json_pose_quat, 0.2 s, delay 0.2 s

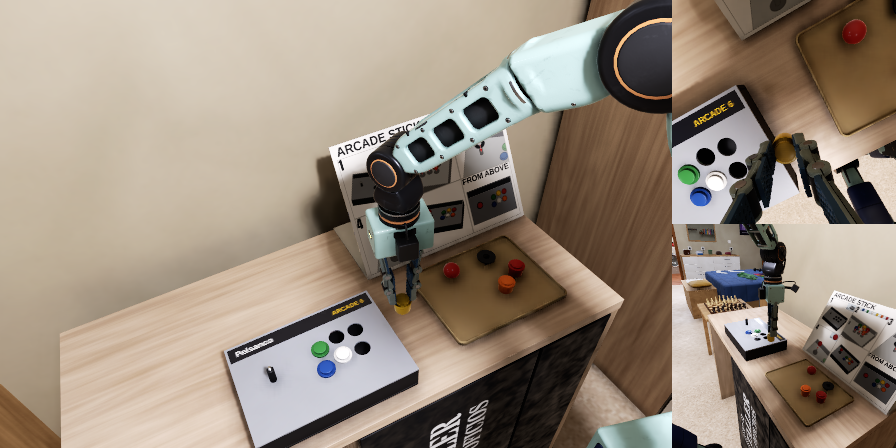R 427 313 136, -1 -1 -100, 2 -100 1, 24. Base. Camera -114 461 817, 74 -6 -67, -17 -98 -10
{"arm": {"position": [0.427, 0.313, 0.136], "rotation": [0.005, 1.000, 0.010, -0.004], "gripper": 0.024}, "base": [0.000, 0.000, 0.000]}

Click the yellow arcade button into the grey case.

{"arm": {"position": [0.423, 0.409, 0.134], "rotation": [0.002, 0.999, -0.052, 0.001], "gripper": 0.015}}
